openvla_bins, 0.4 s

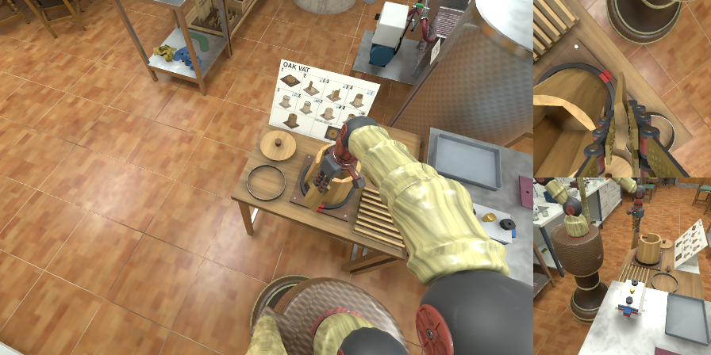R 184 20 803, -10 42 90, -86 42 -29, 14. Base. Camera 1759, 0 -44 -90

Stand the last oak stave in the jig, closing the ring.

116 95 148 128 137 144 1 128 128 128
